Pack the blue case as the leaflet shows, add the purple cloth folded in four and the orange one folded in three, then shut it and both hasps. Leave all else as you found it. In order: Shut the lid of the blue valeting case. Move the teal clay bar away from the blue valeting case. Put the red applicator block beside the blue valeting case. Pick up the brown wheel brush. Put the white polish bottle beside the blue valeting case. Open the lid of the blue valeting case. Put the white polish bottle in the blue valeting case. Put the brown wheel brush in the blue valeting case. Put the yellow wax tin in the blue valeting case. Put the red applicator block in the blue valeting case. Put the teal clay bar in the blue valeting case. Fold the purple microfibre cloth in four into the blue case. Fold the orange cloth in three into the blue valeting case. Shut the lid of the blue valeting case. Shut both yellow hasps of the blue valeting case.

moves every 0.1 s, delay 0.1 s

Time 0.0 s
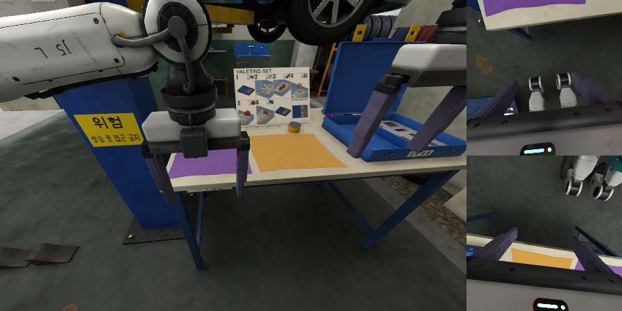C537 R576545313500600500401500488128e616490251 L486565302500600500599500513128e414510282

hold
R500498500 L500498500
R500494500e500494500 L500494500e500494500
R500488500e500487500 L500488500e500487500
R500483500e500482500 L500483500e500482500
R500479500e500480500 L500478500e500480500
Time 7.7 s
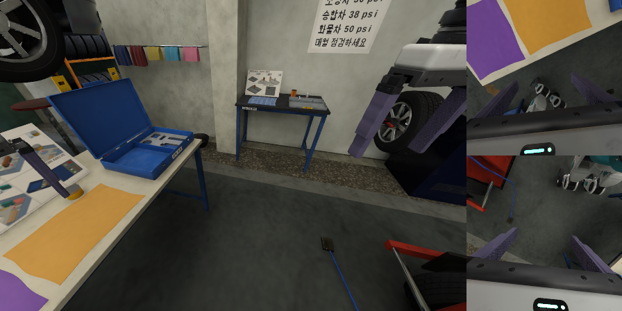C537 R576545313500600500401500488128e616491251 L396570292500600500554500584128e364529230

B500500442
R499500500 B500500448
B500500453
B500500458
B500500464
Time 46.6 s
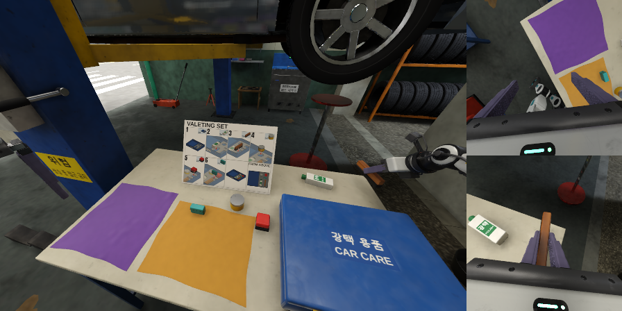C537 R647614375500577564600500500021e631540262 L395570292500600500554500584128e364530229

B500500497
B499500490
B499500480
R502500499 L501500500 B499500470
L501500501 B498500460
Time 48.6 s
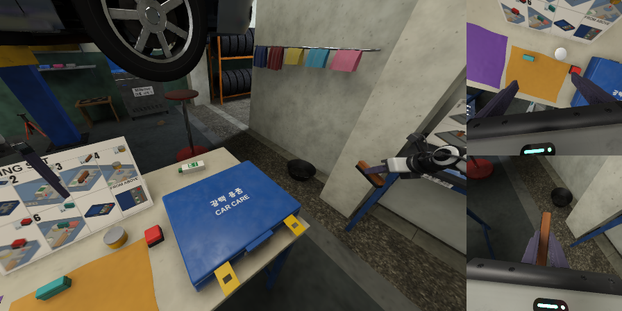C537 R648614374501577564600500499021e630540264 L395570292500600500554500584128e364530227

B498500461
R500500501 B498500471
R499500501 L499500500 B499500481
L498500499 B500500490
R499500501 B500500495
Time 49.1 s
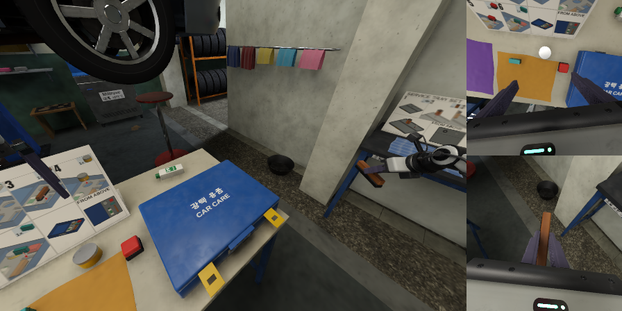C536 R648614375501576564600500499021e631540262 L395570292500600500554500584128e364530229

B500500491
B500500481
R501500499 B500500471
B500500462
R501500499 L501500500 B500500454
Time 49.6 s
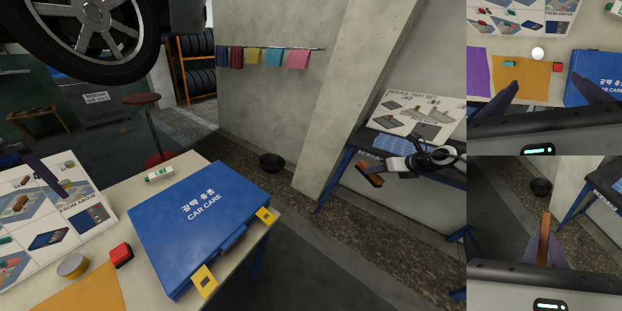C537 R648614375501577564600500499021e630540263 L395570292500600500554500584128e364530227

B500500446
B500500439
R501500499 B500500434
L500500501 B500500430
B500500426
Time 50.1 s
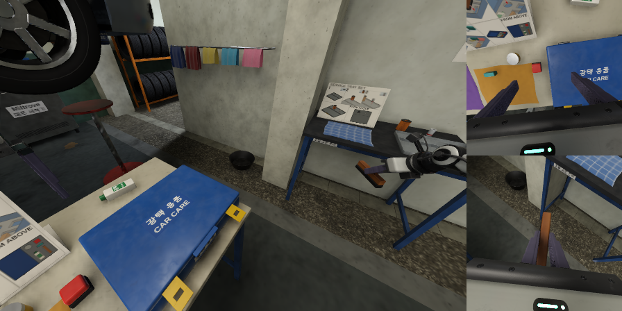C537 R648614374501577564600500499021e629540265 L395570292500600500554500584128e364530225

B500500423
B500500421
B500500421
B500500423
B500500426
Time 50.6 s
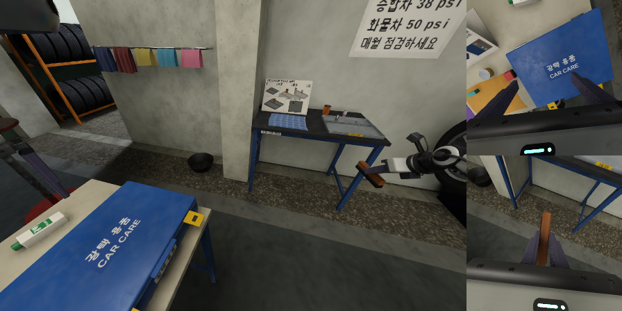C537 R648614374501577564600500499021e629540265 L395570292500600500554500584128e364530225

B500500429
B500500433
B500500438
B500500445
L500500499 B500500452
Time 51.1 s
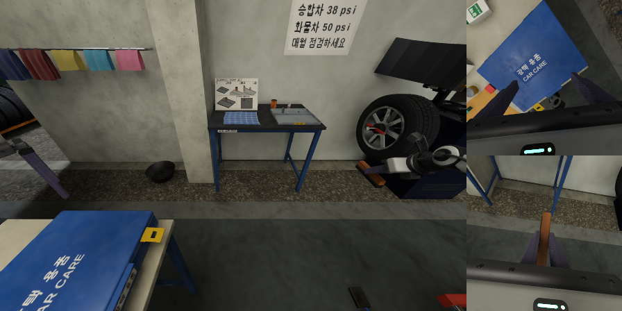C537 R648614374501577564600500499021e630540264 L395570292500600500554500584128e364530226

R499499501 B500500460
B500500469
R499499501 L499500500 B500500479
R499500501 B500500488
R498500501 L499500499
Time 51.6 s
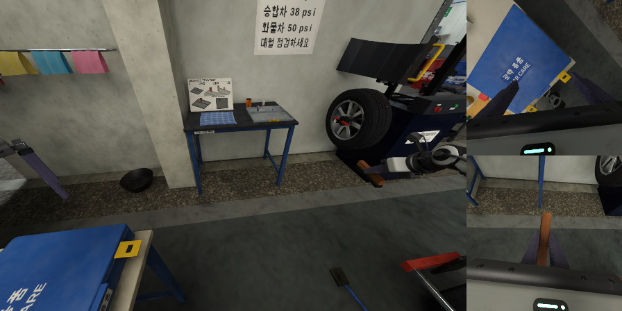C537 R648614375501577564600500499021e631540262 L395570292500600500554500584128e364530229

hold
hold
R500499500500499500500
hold
hold
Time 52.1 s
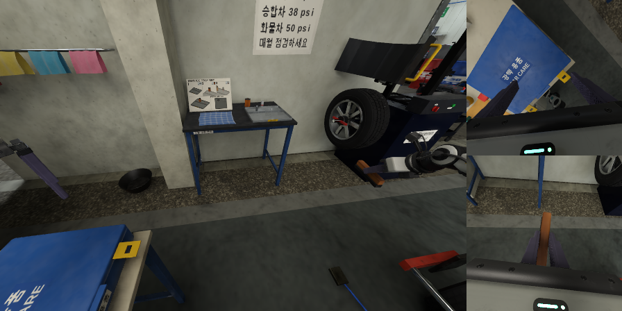C537 R647614375500577564600500500021e631540262 L395570292500600500554500584128e364530229

L485507492500491500460
L469514484500481500460
L458520478500475500460
L452522475500471500500
L450523473500469500460
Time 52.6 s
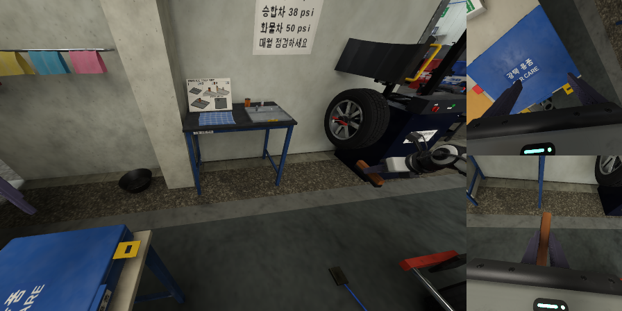C537 R647614375500577564600500500021e631540262 L381577285501600500526500597099e363534219

L450523473500469501500
L450523474500469501500
L450523474499469500500
L450524474499469500500e506509479
L450524474500470501500
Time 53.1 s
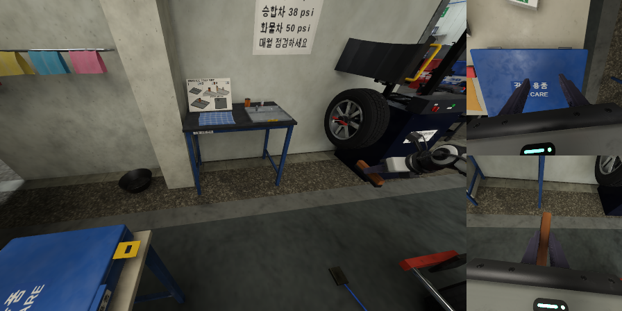C537 R647614375500577564600500500021e631540262 L353590270501600500465501594070e364541199

L450523474500470501500
L449523474500469501500
L449523474500469501500
L450523474500469501500
L450523475500469501500e499502507
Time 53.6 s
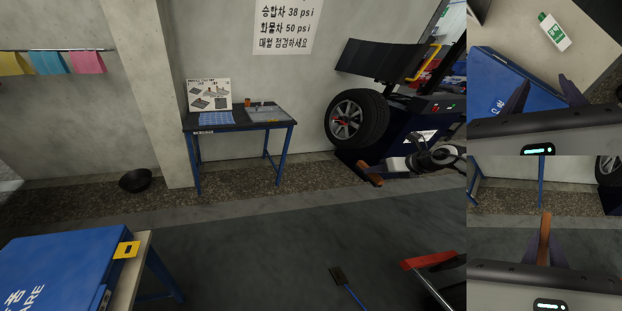C537 R647614375500577564600500500021e631540262 L324603255501600500418501558070e366543193

L451523476500470501500
L455522479500473501500
L463521482500478501500
L476521490500486502500
L489519497500494502500
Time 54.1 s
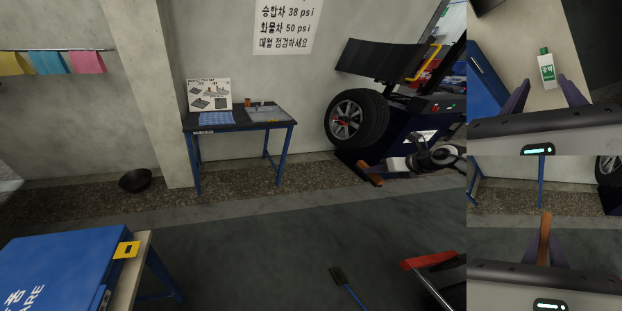C537 R647614375500577564600500500021e631540262 L301615242501600500401501511070e364542201

L496511501
L499504501500500500500
L500500501
hold
hold
hold
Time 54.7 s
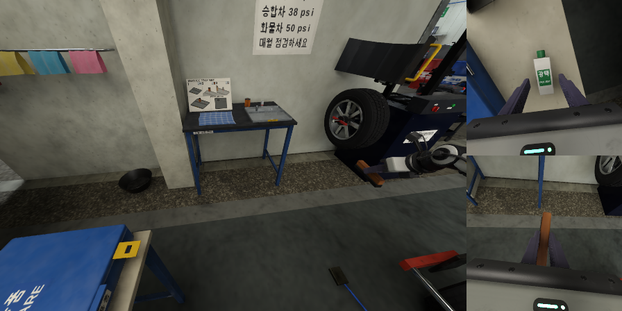C537 R647614375500577564600500500021e631540262 L299620242500600500400500507070e363541204

L500512500
L500524499
L500527500
L500523500
L500519500
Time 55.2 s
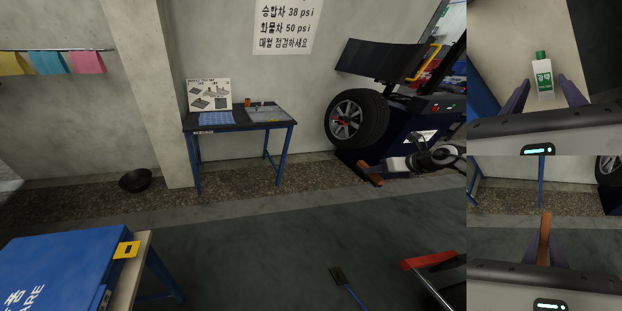C537 R647614375500577564600500500021e631540262 L299629241500600500400500508070e363542207

L500516499
L500509499
hold
L500500500
hold
L500500500500500500460
L500500500500500500460
L500500500500500500460
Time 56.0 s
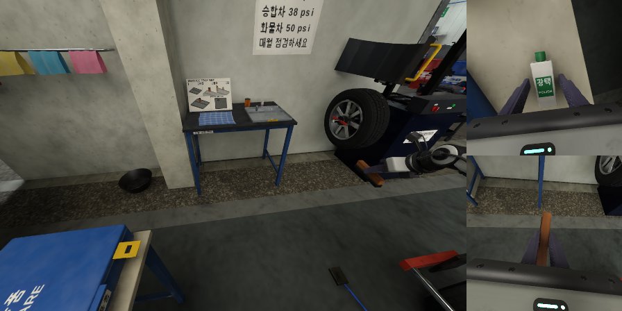C537 R647614375500577564600500500021e631540262 L299635241500600500400500508070e363542210

hold
L500500500500500500460
L500500500500500500490
L500497500500500500490
L500482501500500500490
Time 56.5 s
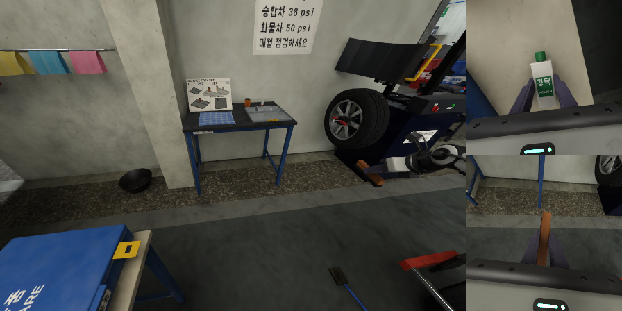C537 R647614375500577564600500500021e631540262 L299635241500600500400500508045e363542210

L502465502
L511456505500504500500
L521455510500509500500
L535464518500515500500e506506475
L547476525500521499500e506509479
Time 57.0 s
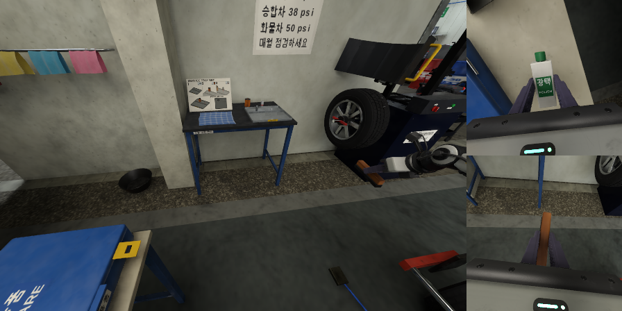C537 R647614375500577564600500500021e631540262 L304617244499600500401499514045e364541199

L553482528500524499500
L556483528500524499500
L556483528500524499500
L556483529500525498500
L557484529500525498500
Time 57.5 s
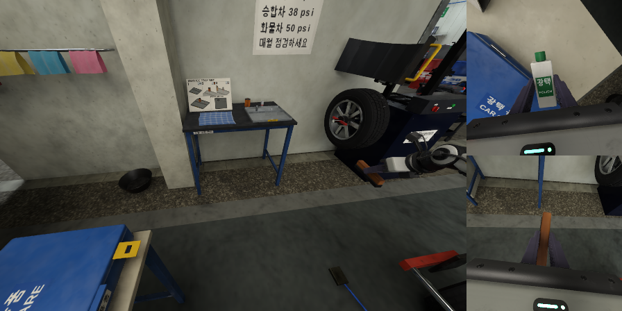C537 R647614375501577564600500500021e631540262 L332605258498600500416498554045e366544191

L557485527499525498500
L558486525499525498500
L560487523500526498500
L562490519500526499500
L564492515499526499500
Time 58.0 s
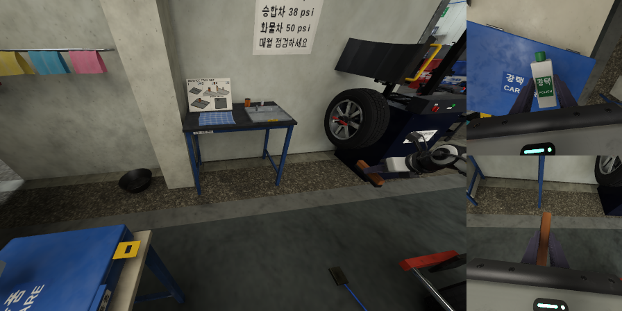C537 R647614375501577564600500500021e631540262 L363596272499600500451499587045e364541198

L564494510499527498500
L565496507500527498500
L566497506500527498500
Re501500500 L566497504499527498500e500488540
L565497504499527499500e503485546
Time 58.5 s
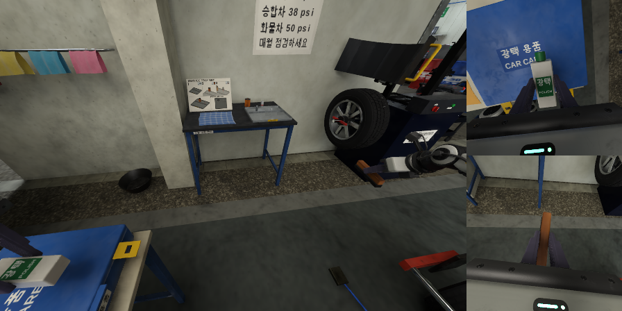C537 R647614375501577564600500500021e631540262 L397593278499600501499499600045e363538213

L564498504499526499500e507484552
L559498503499524498500e511484550
L551498502499521498500
L539499501499516499500
L528499501499511499500
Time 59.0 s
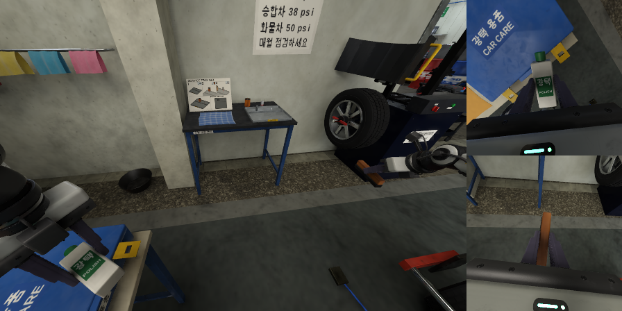C537 R647614375501577564600500499021e631541261 L429591280499600501544500590045e367529239

L515500500499506499500
hold
hold
hold
B499500500
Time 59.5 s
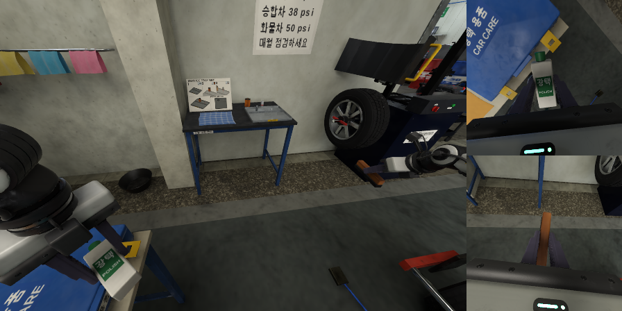C537 R647614375500577564600500500021e631541261 L437591281500600500554500584045e370528246

B490500503
B475500508
B461500513
B453499515
B453499514
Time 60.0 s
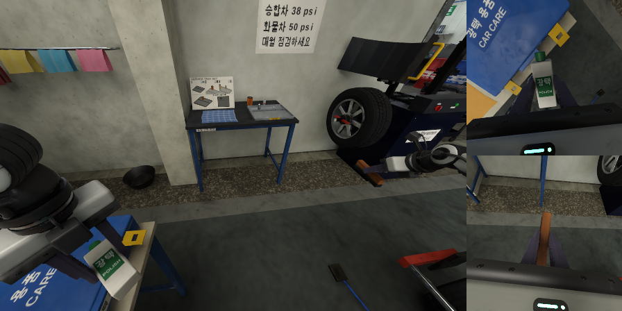C537 R647614375500577564600500500021e631541261 L437591280500600500554501584045e370528246

B462500512
B477500507
L500500502 B493500504
B501500510
B503500522
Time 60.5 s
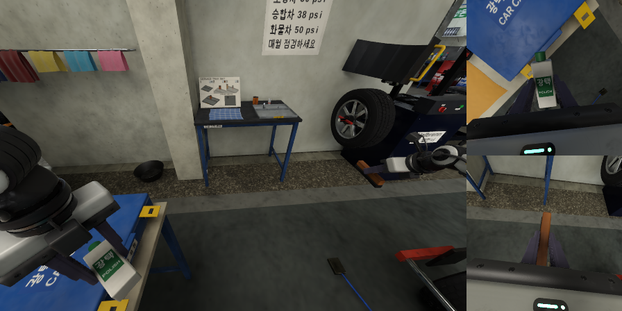C536 R648614375500576565600500500021e631541262 L437591281500600501554500584045e370528247

R498499501 L499500499 B501500535
B500500546
B499500556
R500500501 B500500564
R499499500 L499499499 B500500569
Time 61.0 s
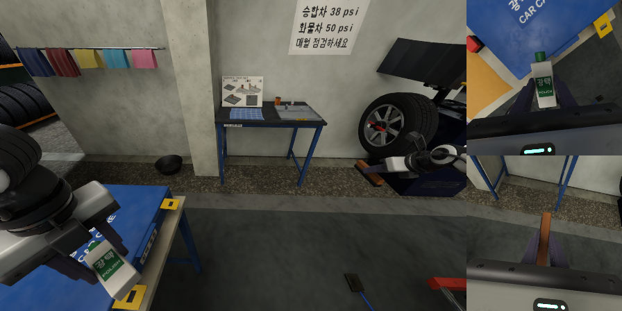C537 R647614375500577564600500500021e631541262 L437591280500600500554500584045e370528246

R499499500 B500500572
B499500574
B499500572
B500500568
B500500562
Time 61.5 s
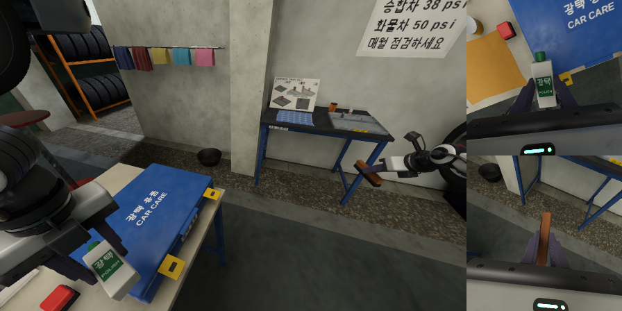C537 R647614375500577564600500500021e631541262 L437591280500600500554500584045e370528246

B500500554
B500500544
R501500499 B500500533
R501500499 B500500521
R502500499 L501500501
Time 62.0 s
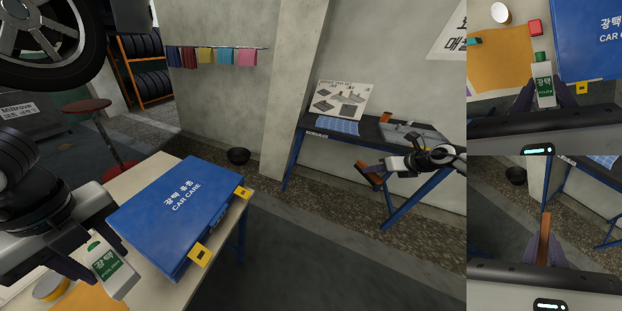C537 R647614375501577564600500499021e631541262 L437591280500600500554500584045e370528246

R502500498
R501500499 L501499500
hold
hold
hold
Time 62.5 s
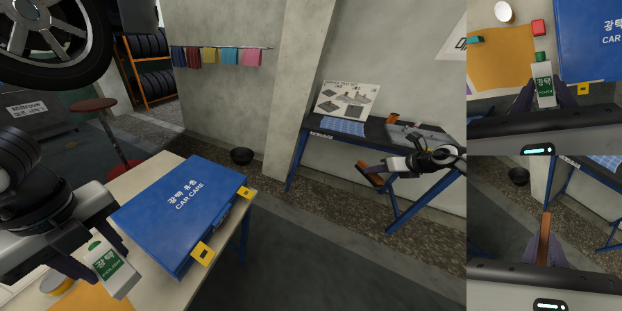C537 R647614375500577564600500500021e631541261 L437591280500600500554500584045e370528246

hold
L500518500
L500539501
L499551501500499500500
L500555501
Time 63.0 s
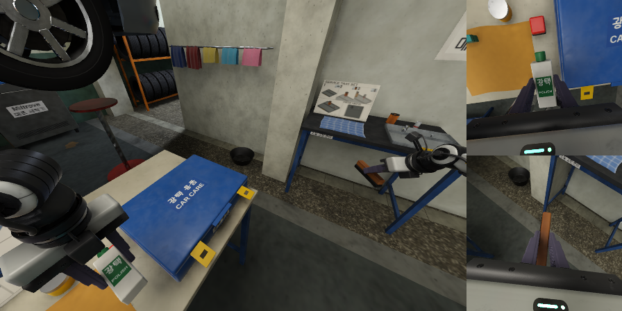C537 R647614375500577564600500500021e631541261 L437602281499600500553500585045e370531247

L500551500e501520504
Re500500499 L500545500e501515503
L500537500500500499500e502513503
L500530500
L500523500
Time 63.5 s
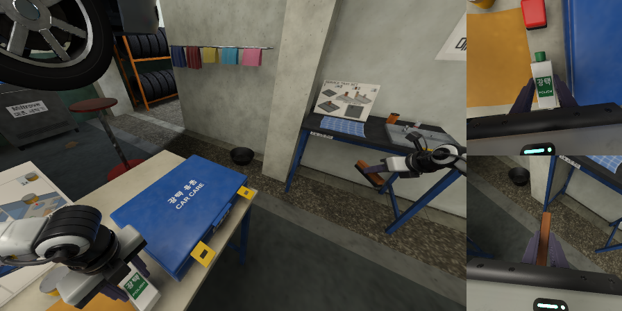C537 R647614375500577564600500500021e631541261 L437628281500600500553500585045e371542250

L500517500
L500509500
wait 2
L500499500500500500512
hold
L500500500
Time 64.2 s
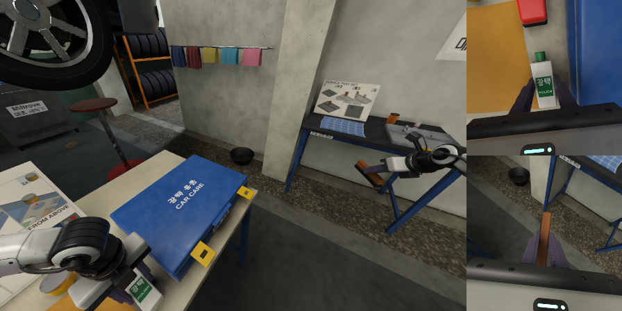C537 R647614375500577564600500500021e631541261 L437635281500600500553500585045e371546251

hold
L500497500
L500481500
L501464500500499500540
L504454503501495500540
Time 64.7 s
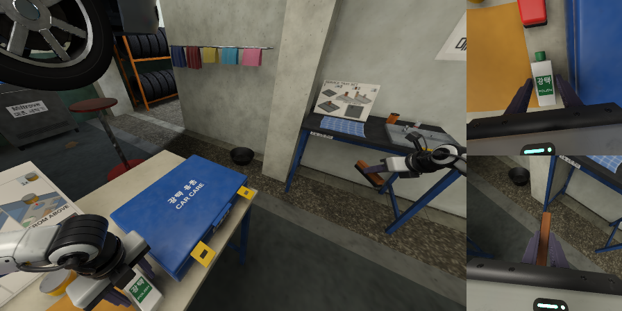C537 R647614375500577564600500500021e631541261 L437631281500600500553500585057e371544250

L509450509501490501533e505478509
L517456521502481501500e514477524
L527463537504472501500
L532471547506468500500
L534480545506467500500
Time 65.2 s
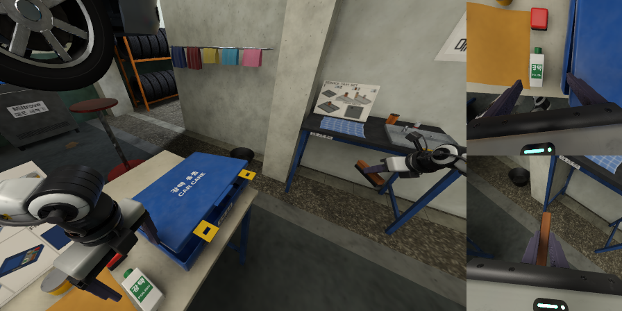C536 R648613375501576564600500499021e631541262 L444608288498600501527499596108e376534259

L535488548507467500500
L537495550507468500500
L537498548506468501500e546493534
L536498541506469502500
L536500534508470502500
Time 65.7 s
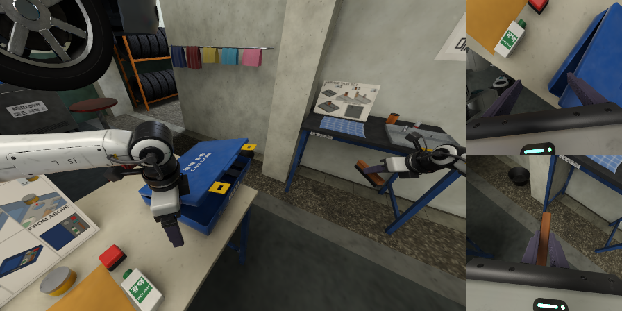C537 R647614375501577564600500499021e631541261 L463602312492600506466492594109e399529280

L535505529508470502500
L533511526507473502500
L530514522507477502500
L524514516506483502500
L516511511505488501500
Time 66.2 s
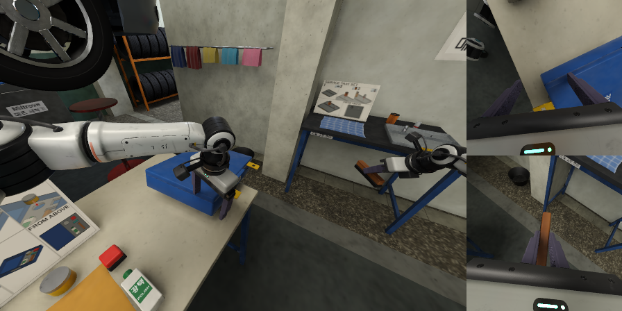C537 R647614375501577564600500499021e631541261 L482606328482598511423479561110e425530290

L508506506503494500500
L502502502501499500500
hold
hold
L495515503502500503500
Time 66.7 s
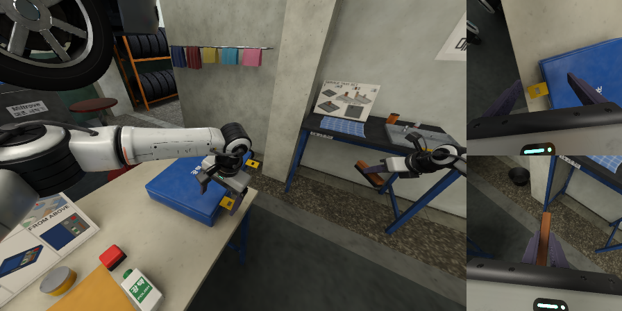C537 R647614375500577564600500500021e631541261 L486609331479597513417476551110e432532292

L490529506503500506500
L489530506504500506500
L490524506504500505500
L490515506503501504500
L491504506503500504500
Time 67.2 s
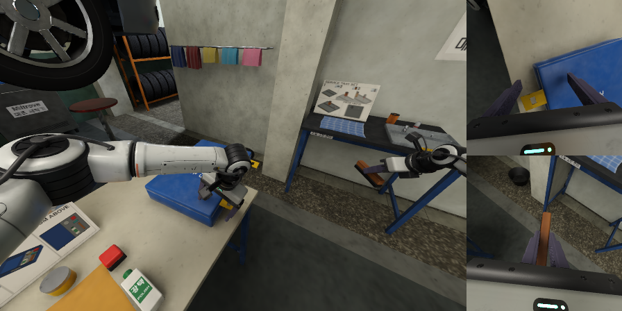C537 R647614375500577564600500500021e631541261 L482621334471594518420466549110e435537292

L493491504502500503500
L496480502501500502500
L496474503501500502500
L495471503501500502489
L492461505502500503500
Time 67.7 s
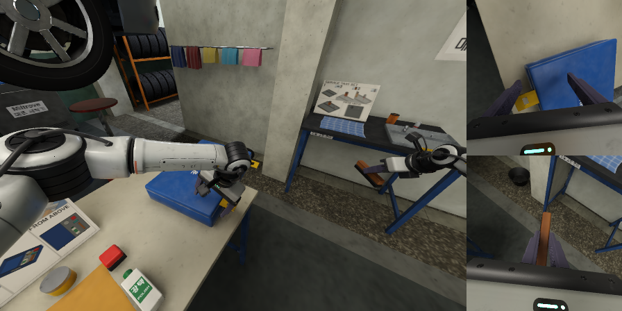C537 R647614375500577564600500500021e631541261 L478615336466592521422460548110e435534292

L490452506502500504475
L488448507502500504500
L484449509502500504478
L482450511503500505500
L479451513503499505493
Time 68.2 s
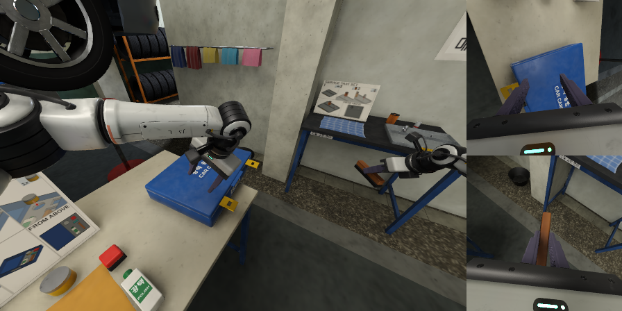C537 R647614375500577564600500500021e631541261 L472589340460588525425453547072e432520290

L476453515503499505500
L472456517503500505500
L468460519502500505500
L465463521502500504500
L462468524503500504500
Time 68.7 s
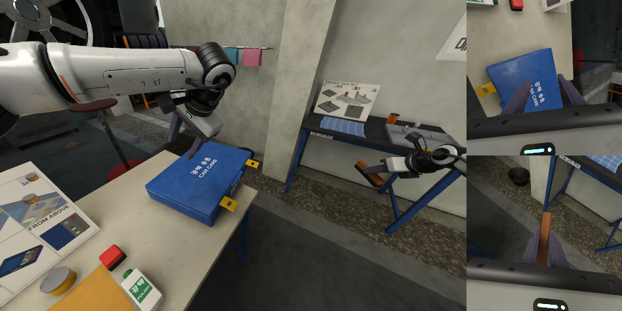C537 R647614375500577564600500500021e631541262 L458564349452583529430444544065e429509285

L459472525503500505500
L457478526503500505500
L456482528503500505500
L454489529503500505500
L454497528504500504500
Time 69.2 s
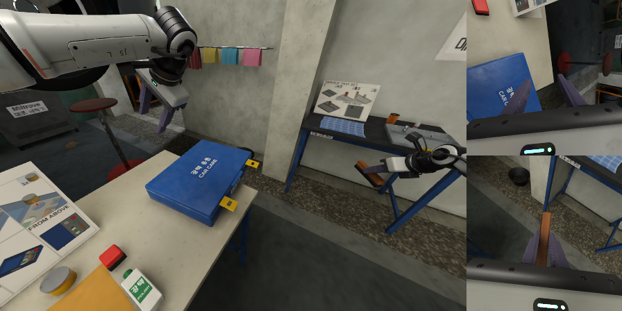C537 R647614375500577564600500500021e631541261 L435549363446577533434437541065e424505283

L456504527504500504500
L459508526503501505500
L466510522503501504500
L472509518503500503500
L477505515502500503500
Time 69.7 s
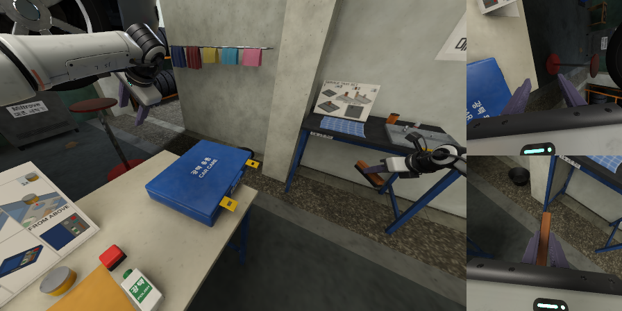C537 R647614375500577564600500500021e631541261 L411551377440571537440430538065e420511284

L483501512501500503515
L497498503
L510495494
L515488490501500500500
L516484490
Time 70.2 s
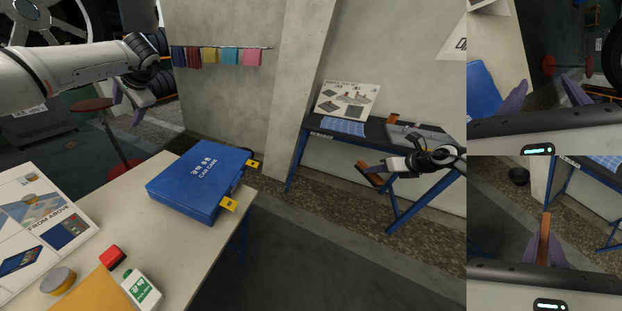C537 R647614375500577564600500500021e631541261 L406551381438568538442427536080e421513285

L514485491
L511489494
L506495497
hold
hold
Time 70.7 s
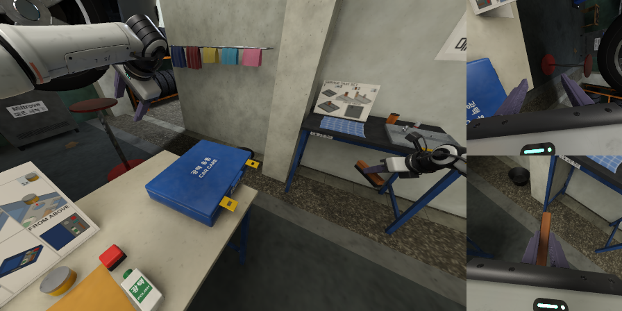C537 R647614375500577564600500500021e631541261 L412545377438568538442427536080e422508284

hold
B500500497
B500500488
B500500476
R502500499 L502499500 B500500464
R502500498 B500500453
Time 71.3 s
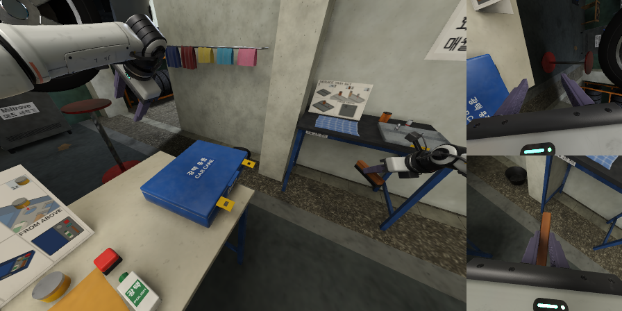C537 R647614375501577564600500500021e631541261 L413545377438568538442427536080e422508284

L501500500500501500500 B500500443
R501500499 L501500500 B500500436
B500500431
B500500428
B500500426
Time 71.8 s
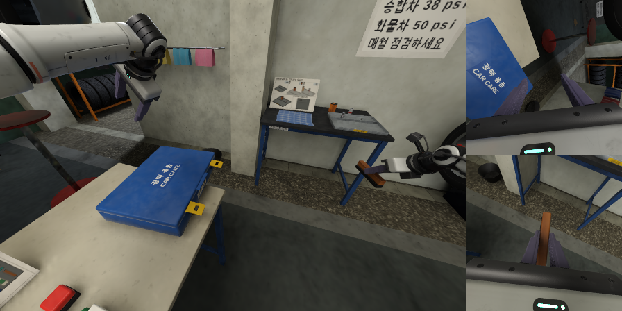C537 R648614374500577564600500500021e631541261 L413545377438568539442427536080e422508284

L500500500 B500500427
B500500430
B500500436
B500500443
B500500452
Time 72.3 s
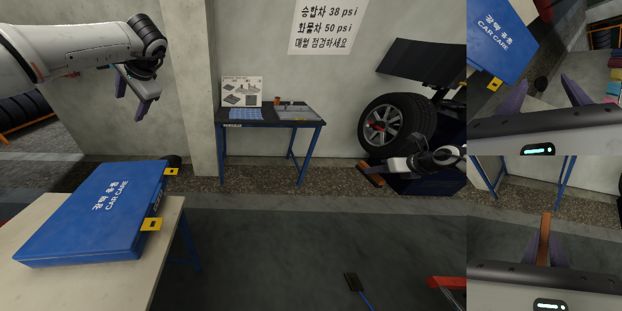C537 R648614374500577564600500500021e631541261 L413545377438568539442427536080e422508284

L499500500 B500500462
R499500501 B500500474
R498500501 L498500500 B500500487
R498499502 L497500499 B503500497
B512500500
